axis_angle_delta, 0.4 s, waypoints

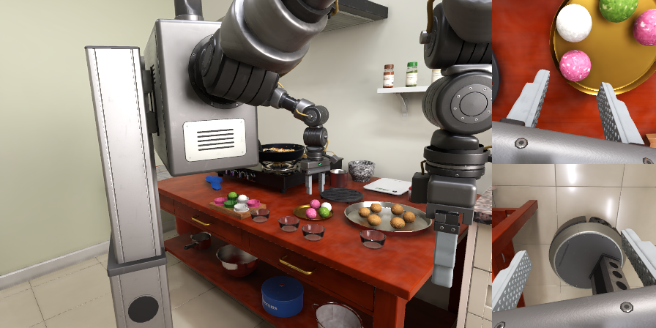R 280 -461 224, 1 1 -100, -82 -57 -1, 92. L 551 260 83, 0 0 -100, -99 -12 0, 50. Base. Camera -104 -727 451, 34 91 -21, 93 -36 -4

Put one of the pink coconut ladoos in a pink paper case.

right position: 0.0 0.0 0.0
left position: -0.1 -0.2 -5.3; rotation: 0.19 0.11 0.97 0.5
base: 0.0 0.0 0.0
